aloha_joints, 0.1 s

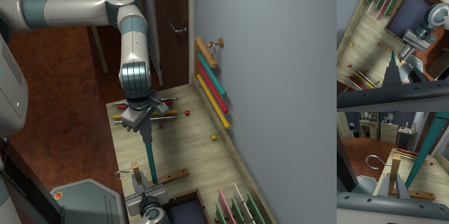R joints 2 43 -20 101 -75 74 -86, 410 -194 113, -9 89 -45, 99 10 0, 19. L joints 88 -7 -92 93 -93 89 -127, 469 -184 305, 1 0 -100, -73 -69 0, 0. Torso joints 855. Base. Camera 428 -739 1029, 14 66 -74, 96 -27 -6
[1.535, -0.120, -1.602, 1.622, -1.617, 1.545, -2.214, 0.00, 0.037, 0.757, -0.342, 1.760, -1.317, 1.298, -1.497, 0.15, 0.855, 0.000, 0.000, 0.000]

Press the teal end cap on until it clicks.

[1.568, -0.101, -1.577, 1.656, -1.592, 1.567, -2.174, 0.00, 0.035, 0.758, -0.343, 1.766, -1.320, 1.296, -1.493, 0.00, 0.855, 0.000, 0.000, 0.000]
